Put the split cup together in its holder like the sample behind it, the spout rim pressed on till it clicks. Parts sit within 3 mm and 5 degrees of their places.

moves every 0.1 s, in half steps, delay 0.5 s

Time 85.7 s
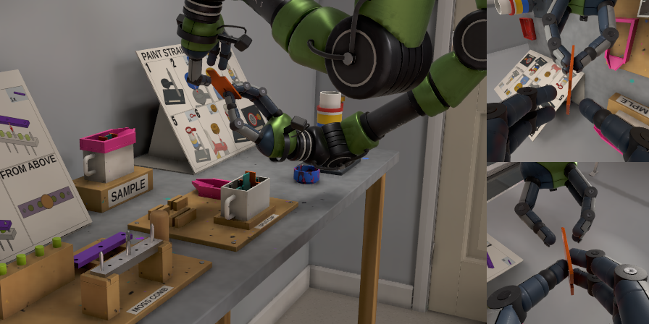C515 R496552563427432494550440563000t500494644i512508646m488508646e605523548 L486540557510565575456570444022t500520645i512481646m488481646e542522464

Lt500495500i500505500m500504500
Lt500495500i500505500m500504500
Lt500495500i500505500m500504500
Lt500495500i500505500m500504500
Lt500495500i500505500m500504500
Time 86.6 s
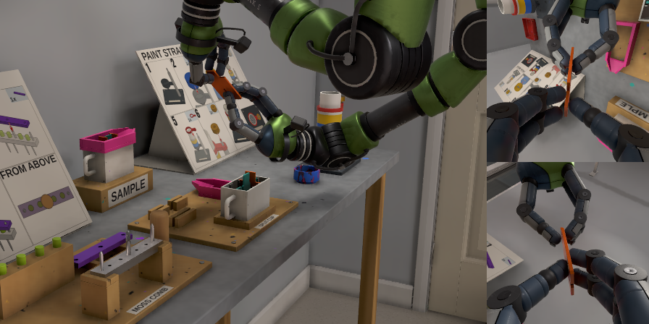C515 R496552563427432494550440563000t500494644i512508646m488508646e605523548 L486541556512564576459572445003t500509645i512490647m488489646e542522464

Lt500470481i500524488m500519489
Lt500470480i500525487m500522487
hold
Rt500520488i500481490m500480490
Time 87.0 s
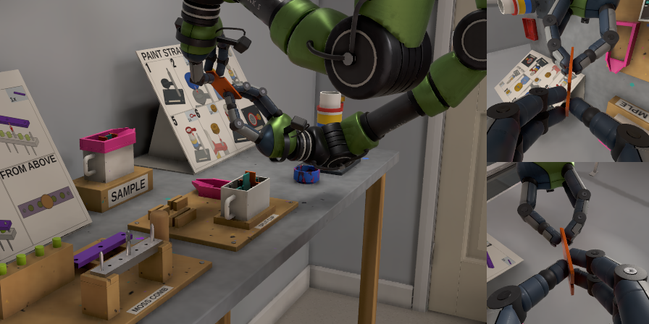C515 R496552563427432494550440563000t500494644i512508646m488508646e605523548 L486541556512564576459572445001t500510646i512491647m488492647e542522464

Rt500507497i500493497m500493497 Lt500472482
Rt500499500i500501500m500501500
Rt500498500i500502500m500502500
Rt500497500i500503500m500503500
Rt500497500i500504500m500504500
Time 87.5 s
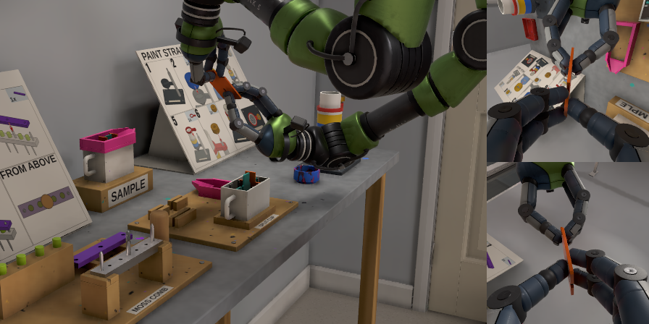C515 R496552563427432494550440563000t500494644i512508646m488508646e605523548 L486541557512564576459573445000t500506644i512492646m488493646e542522464

Rt500489500i500510500m500510500
Ri500508500m500508500
hold
hold
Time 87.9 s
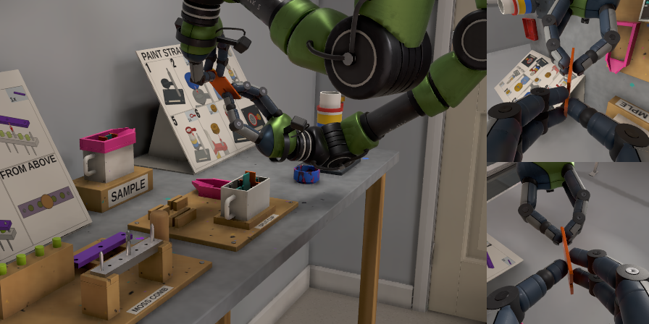C515 R496552563427432494550440563001t500491645i512510647m488510647e605523548 L486541556512564576459573445000t500506644i512492646m488492646e542522464

Li500525486
R506502500
R514506501
R526516504
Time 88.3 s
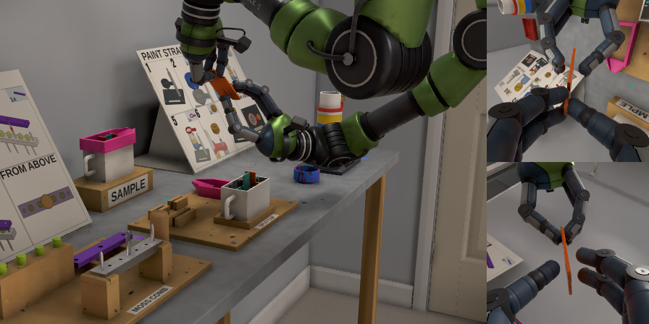C515 R496552563427432494550440563018t500482645i512518647m488518647e605523548 L486541556512564576459572445000t500506644i512492646m488492646e542522464

R538524505 L504502494498498502500
R543528509508502501500 L519518481485494515500
R543526513522504501500 L536536466470488530500
R535514516550506503500 L549552453459484543500
R527502520576510505500 L554558446453480549500
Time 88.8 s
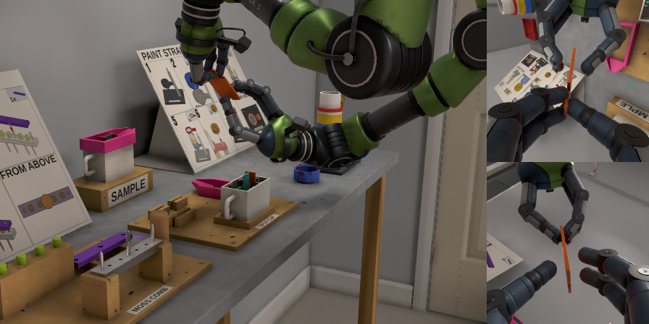C515 R496553563427432494550440563021t500480645i512519647m488519647e605523548 L486541556512564576459572445000t500506644i512492646m488492646e542522464

R518492523596512504500t500501500 L556562442448480551500
R512488525608512503500 L556566442448480551500i500527485m500519491
R508488523612510504500t500506500 L550568445451482547500i500529485m500516493
R509490521612506504500t500510499 L541566453455484541500
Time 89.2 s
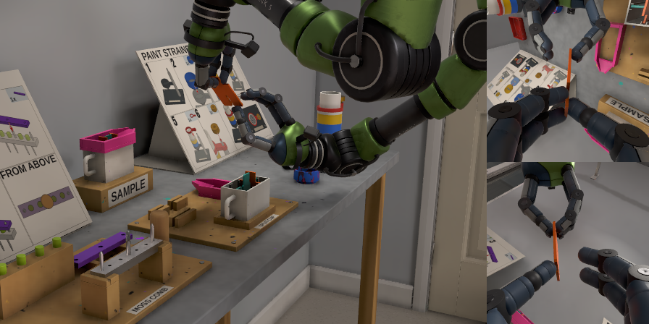C515 R502557565427433491550437559022t500479645i512519647m488519647e606524548 L489544554503571570455564437000t500506644i512492646m488493645e544522463

R509498515612504502500t500505499 L528552468470490530500i500522488m500514492
R507500513612500500500t500501500 L519542479481494519500
R507500511612498498500t500499500 L511530489
R507502509610494497500
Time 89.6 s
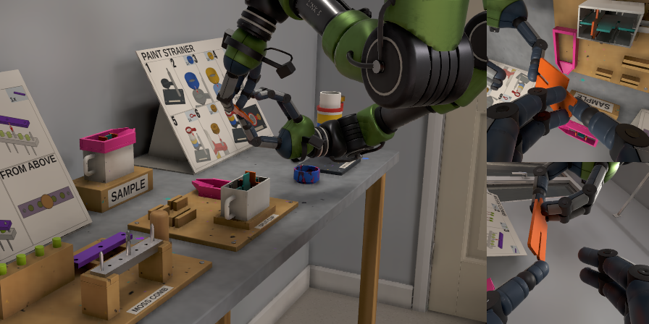C515 R505557567427443463554418519029t500472647i512519647m488519647e609524547 L497553545477584549450534420000t500504644i512493645m488498642e552524456

R506504506610490497500 L504506496498500502500
R504508502611486495500
R502510500611482495500
R500512498609480493500 L500500498
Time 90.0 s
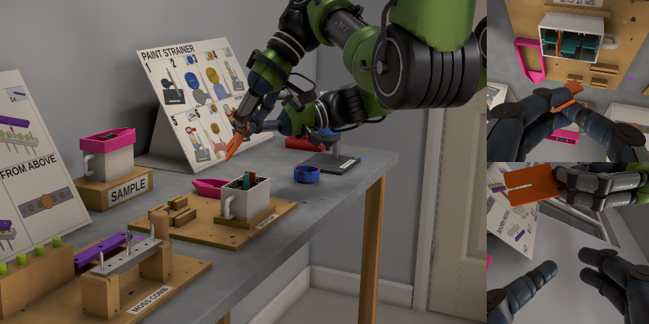C515 R506557569427472438555423469021t500481646i512519647m488519647e613524544 L501562540461586533452512413000t500502643i512495645m488500642e554524454

R500516496609476493500
R498516494603474493500
R500512494575480493500
R500506496544488497500
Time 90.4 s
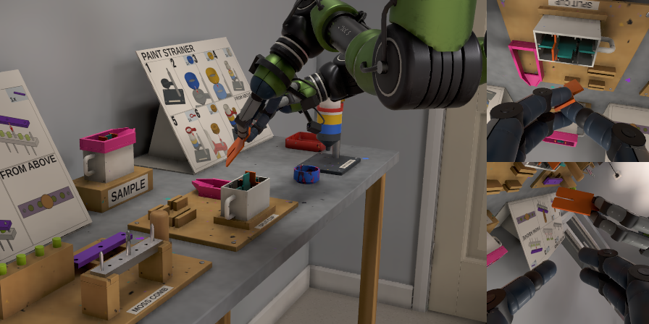C515 R507559570430514430557451434022t500480646i512519647m488519647e617524540 L501564539460586532452510413000t500502643i512495645m488500642e554524454

hold
R500500498506498500500
hold
hold
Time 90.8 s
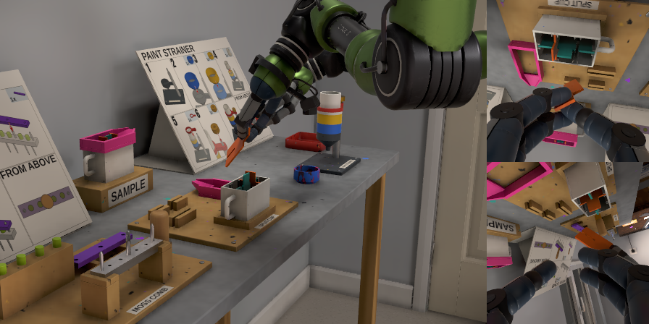C515 R507563570440554441566491425022t500480646i512519647m488519647e621523538 L501564539460586532452510413000t500502643i512495645m488500642e554524454

hold
hold
hold
R502500496
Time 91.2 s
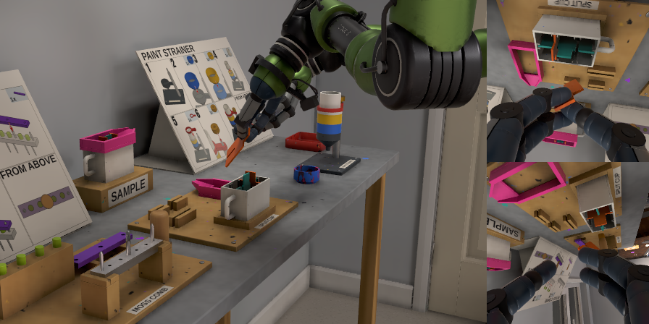C515 R507564570443562446568500427022t500480646i512519647m488519647e622523538 L501564539460586532452510413000t500502643i512495645m488500642e554524454

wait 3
R493486480498490498500 L491490485509512485500
R485474459494480494500 L480480471518526469500
R478462442492470493500 L471470458525538456500
R474458434491466491500 L465466454529544452500
R475458432491464491500 L465464452529544452500
R474458434491464491500 L465464454531544452500
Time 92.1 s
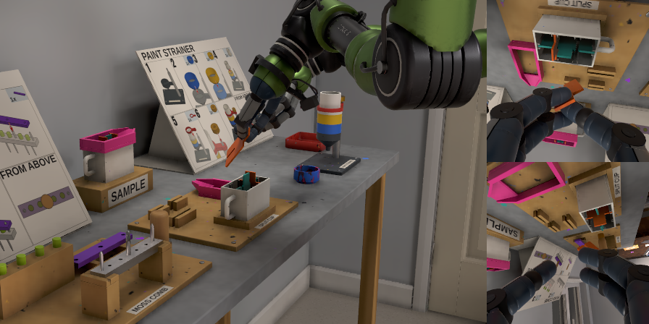C515 R507564570443562446568500427022t500480646i512519647m488519647e622523538 L501564539460586532452510413000t500502643i512495645m488500642e554524454

R474458434491464491500 L465464456531544452500
R474458434491464491500 L465466458531546452500
R474456434491464491500 L465466456531546452500
R476460434490466493500 L467468458529544454500
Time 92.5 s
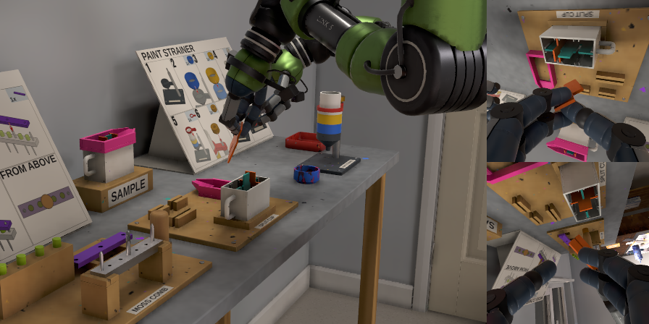C515 R504559561453561436578494438022t500480646i512519647m488519647e619524540 L497560534487587547441532426000t500502643i512495645m488500642e556524448

R480480437494476496500 L474474466522532465500
R484504441496486498500
R490522447
R493528453
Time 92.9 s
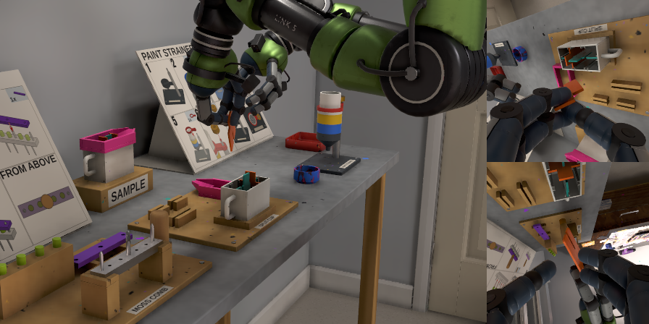C515 R500553551470560426588488454022t500480646i512519647m488519647e611524545 L493555528522577560438559448000t500502643i512495645m488500642e556524449

R495526462 L504498498500502500500
R496520472
R497512482
hold
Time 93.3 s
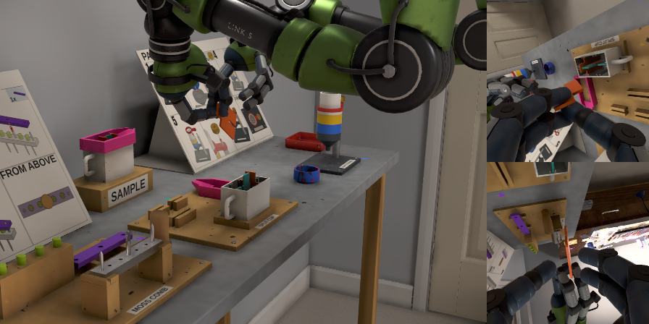C515 R497550541481558421593484466022t500480646i512519647m488519647e605523547 L489551523545564563443574465000t500502643i512495645m488500642e548524454

R500502496
Lt500477484i500523487m500514493
hold
hold
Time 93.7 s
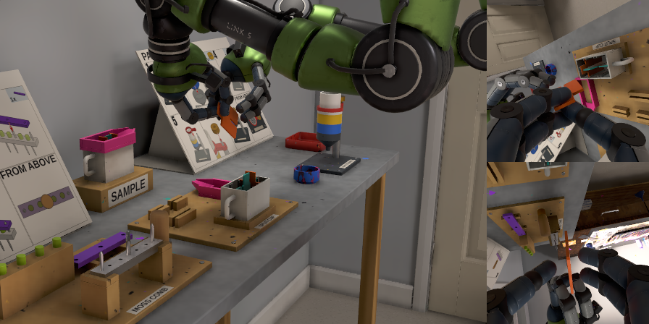C515 R496554535481558421593484466022t500480646i512519647m488519647e605523547 L489551523546563562443575466000t500502643i512495645m488500642e548523454

hold
hold
hold
R502498500 L502498500
hold
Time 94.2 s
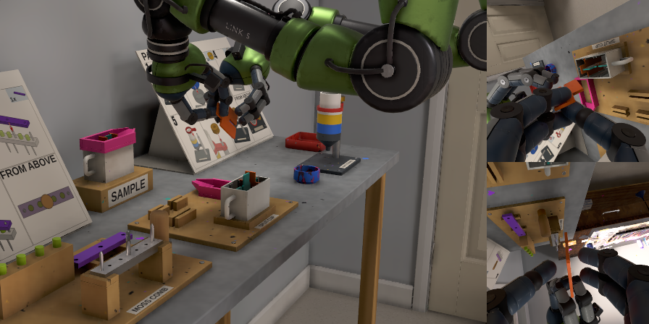C515 R496555535481558421593484466022t500480646i512519647m488519647e605523546 L489551523546563562443575466000t500502643i512495645m488500642e547523454

hold
R500500500496494498500t500506500i500495500m500495500
R498500500492488495500
R498500502492488495500t500506500i500495500m500494500
Rt500506500i500495500m500494500
Rt500506500i500495500m500494500
Rt500506500i500495500m500494500
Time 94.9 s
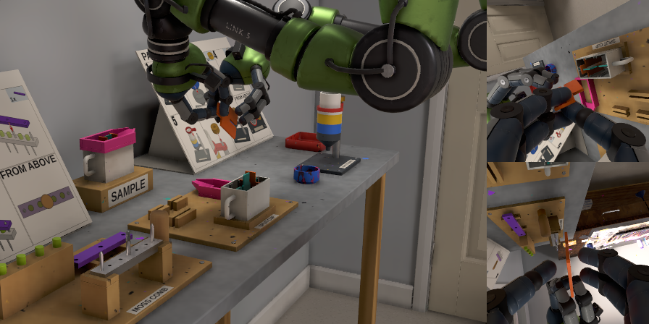C515 R496555535481558421593484466022t500480646i512519647m488519647e605523546 L489551523546563562443575466000t500502643i512495645m488500642e547523454

Rt500506500i500495500m500494500
Ri500495500m500499500
Rt500502499i500499499m500497499
Rt500512493i500490495m500489494
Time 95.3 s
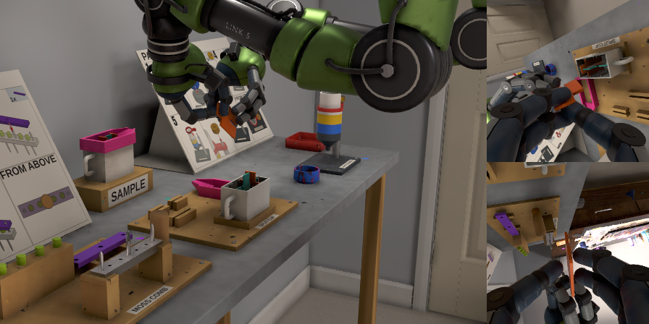C515 R495555535487555418594481472008t500487646i512513647m488512647e601523548 L489551523546563562443575466000t500502643i512495645m488500642e547523454

Rt500523485i500482490m500479489
Rt500530479i500475486m500474485
Rt500528481i500476487
hold
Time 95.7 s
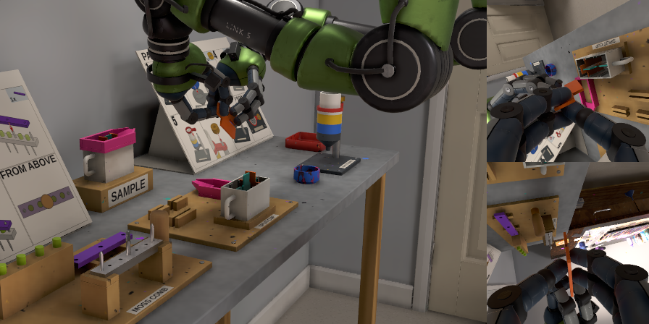C515 R496555535487555418594481472000t500492647i512509648m488510648e601523548 L489551523546563562443575466000t500502643i512495645m488500642e548523454

Rt500527482 Lt500482489i500518490m500510494
Lt500494497i500506498m500504499
R502498500 Lt500501500i500499500m500499500
Lt500502500i500498500m500498500
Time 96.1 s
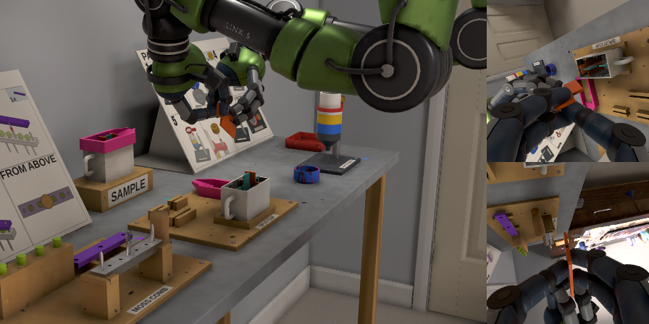C515 R495555535487555418594481472000t500495644i512508646m488508647e601523548 L489551523546563562443575466000t500502643i512495645m488500642e547523454

Lt500502500i500497500m500497500
Lt500503500i500496500m500496500
Lt500513500i500488500m500488502
Lt500517501i500487500m500487503
Lt500517501m500489503
Lt500507502i500497501m500493503
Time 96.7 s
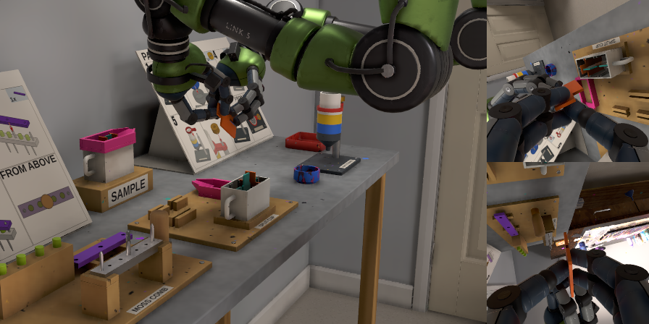C515 R495555535487555418594481472000t500495644i512508646m488508646e601523548 L489551523546563562443575466000t500504644i512493646m488498642e547523454

Lt500500501i500501501m500495502
Lm500495502
L502496496m500495502
L499492490m500494502
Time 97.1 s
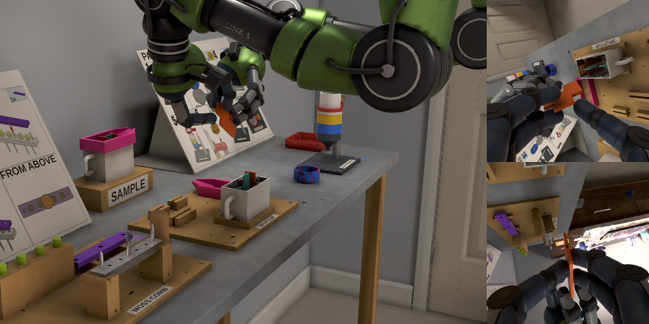C515 R495555535487555418594481472000t500495644i512508646m488508646e601523548 L489551523546563562443575466015t500517644i512482646m488488644e547523454

L493486482t500499500
L490478473m500495501
R502498502496500498500 L488474471502500502500
R507498515483494487500 L497466488517502513500m500501499
R514496531466486474500 L507462511532504526500m500502499
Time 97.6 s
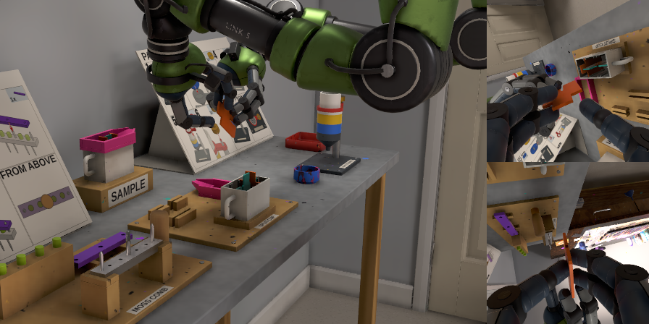C515 R496555535487555418594481472000t500495644i512508646m488508646e601523548 L489551523546563562443575466020t500520645i512482647m488484646e547523454

R517494545450480465500t500526483i500476487m500474486 L520462535548508537500
R520492554443478458500 L525462550553508542500m500502500
R522490556441478458500 L528464558555510546500
R521490552443478458500 L526466558553508544500m500501500
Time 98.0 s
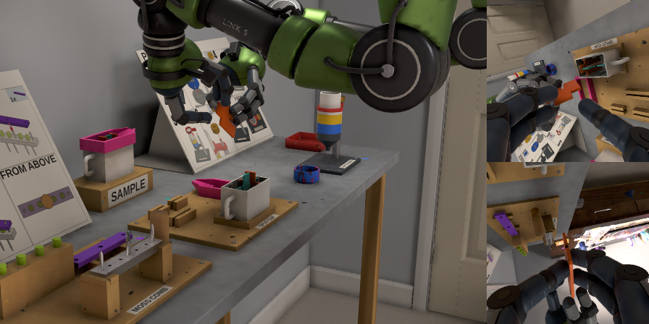C515 R495555535487555418594481472000t500495644i512508646m488508646e601523548 L488548520546563562443575466022t500519645i512482647m488479647e547523454

R516492537458484469500 L521474544540506533500
R511494521 L512484525
hold
hold
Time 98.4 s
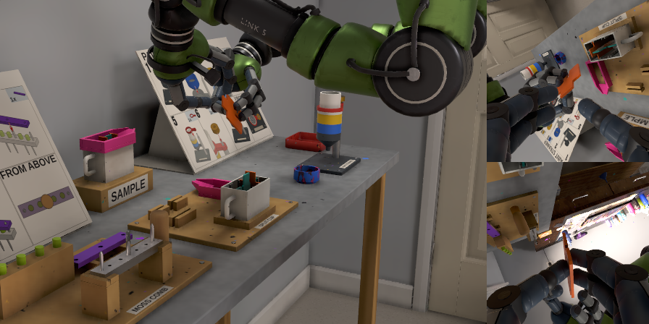C515 R498554540502537407591461486000t500495644i512508646m488508646e592521554 L489543523539557573430570483021t500519645i512482647m488481647e554524450

R502498500
hold
L502502502502502500500
L505512508512510495500
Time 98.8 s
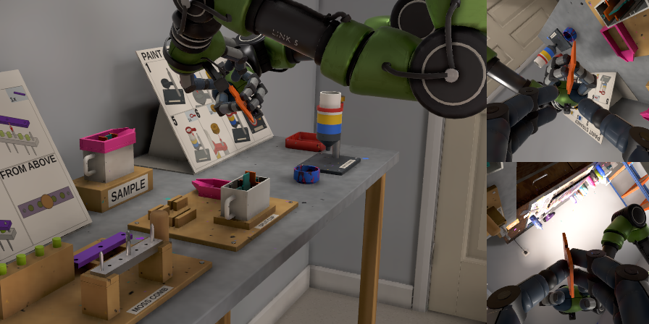C515 R500552547515511402583444506000t500495644i512508646m488508646e580516562 L492538531532546583418557500020t500519645i512482647m488482647e563523446

L509524515523518492500
L515530517523518492500
L517530517
L517524515
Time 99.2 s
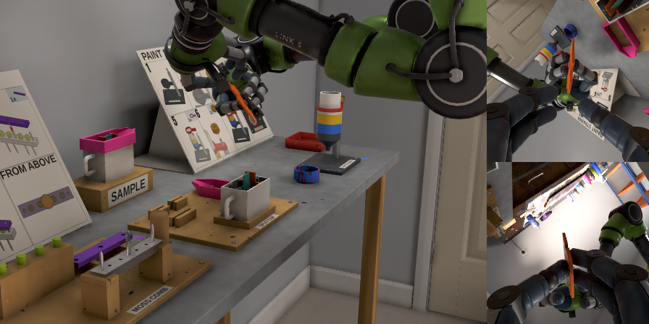C515 R501552547516510402582443507000t500495644i512508646m488508646e580516562 L492538531531545584417556501020t500519645i512482647m488482647e564523446

L515518511
L512510507
hold
hold
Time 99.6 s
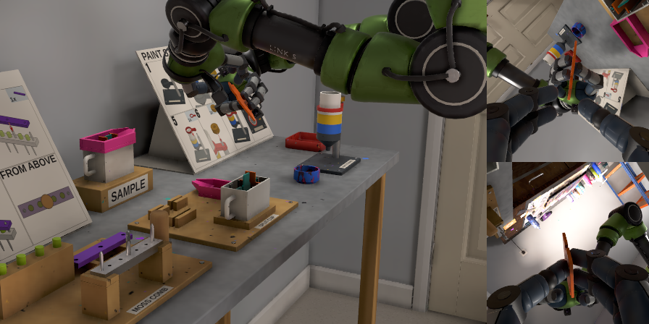C515 R501552547516510402582443507000t500495644i512508646m488508646e580516562 L493541533538537585419558511020t500519645i512482647m488482647e562524446

hold
hold
Lt500495500i500505500m500505500
hold
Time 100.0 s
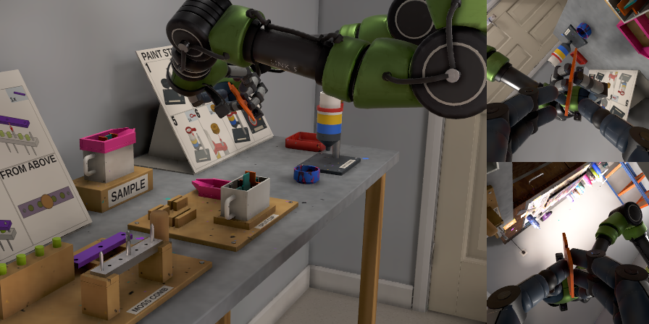C515 R501552547516510402582443507000t500495644i512508646m488508646e580516562 L495544536541534585420559515020t500519645i512482647m488482647e563523446

Lt500495500i500505500m500505500
Lt500495500i500505500m500505500
Rt500525484i500475486m500473485 Lt500495500i500505500m500505500
Lt500495500i500505500m500505500
Lt500495500i500506500m500505500
